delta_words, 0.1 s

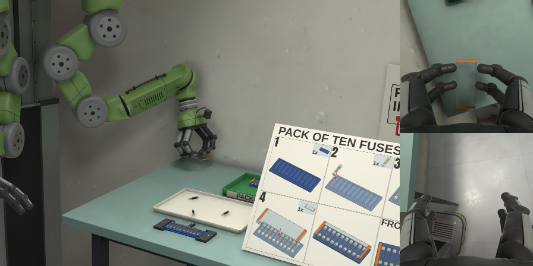R -416 533 1169, 54 82 -19, -51 13 -85, 126, tips 18 -74 147, 18 74 147, -18 74 147, -18 -74 147. L 21 549 1745, 25 93 -27, -74 0 -67, 33, tips 18 25 131, 18 -24 131, -18 -25 131, -18 25 131. Base. Camera 590, 1 26 97, 100 -4 0

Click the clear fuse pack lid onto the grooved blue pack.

L open 1t500500500i500500500m500501500r500498499 B500500500
